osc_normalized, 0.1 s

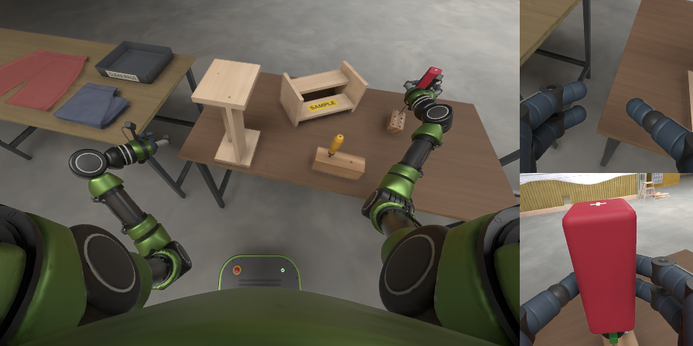R 767 -643 227, 79 -59 -15, -60 -80 0, 35, tips 0 -26 144, 12 26 146, -12 26 146. L 549 367 172, 85 0 -52, 0 -100 0, 33, tips 0 26 145, 12 -25 147, -12 -24 146. Base. Head 0 60. Camera 101 -1 700, 49 0 -87, 0 -100 0

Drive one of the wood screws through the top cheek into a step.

[0.002, 0.000, -0.016, 0.000, 0.000, 0.000, 0.68, 0.000, 0.000, 0.000, 0.000, 0.000, 0.000, 0.000, 0.000, 0.000, 0.000, 0.000, 0.000, 0.000, 0.000, 0.000, 0.46, 0.000, 0.000, 0.000, 0.000, 0.000, 0.000, 0.000, 0.000, 0.000, 0.000, 0.000, 0.000, 0.000, 0.000]
